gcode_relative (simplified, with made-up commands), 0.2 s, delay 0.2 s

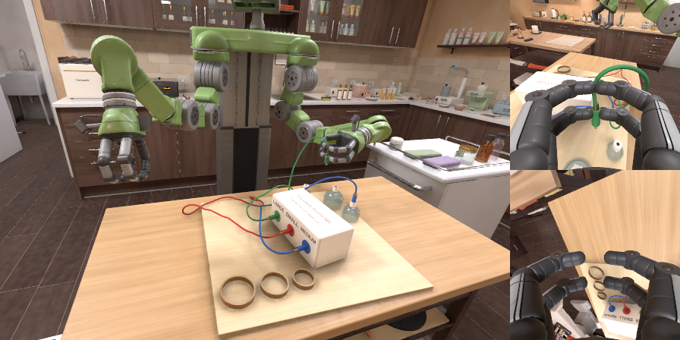R 634 -464 226, 40 2 -92, -89 24 -38, 21, tips 19 -18 130, 18 18 130, -18 18 131, -18 -18 131. L 511 83 205, 23 -95 -21, -97 -25 5, 0, tips 19 6 130, 18 -7 132, -18 -9 130, -18 12 129. Base. Camera 1151 -380 479, -86 31 -41, 32 95 5

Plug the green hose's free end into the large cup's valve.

T1 G91 G1 X0.2 Y0.5 Z0.1 A0.0 B0.0 C0.0 S20.9
T2 G91 G1 X4.1 Y10.8 Z-14.5 A-3.3 B-2.6 C0.5 S0.2
